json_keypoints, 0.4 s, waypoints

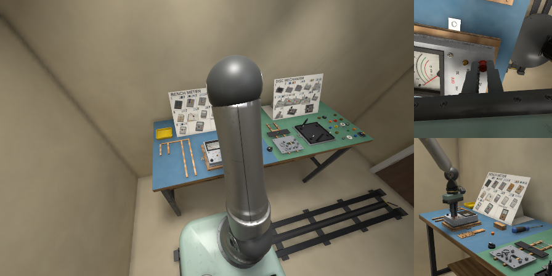R 411 -84 87, 0 0 -100, -97 -25 0, 11. Base. Head -14 48. Camera 8 131 727, 64 -16 -75, -24 -97 0
{"arm": {"points": [410.8, -84.0, 207.0, 426.1, -79.9, 87.1, 395.9, -87.8, 87.0]}, "base": [0.0, 0.0, 0.000], "head": [-0.245, 0.845]}

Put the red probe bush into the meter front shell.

{"arm": {"points": [410.3, -79.5, 203.4, 420.2, -76.8, 83.4, 400.8, -81.9, 83.4]}, "base": [0.0, -0.1, 0.000]}
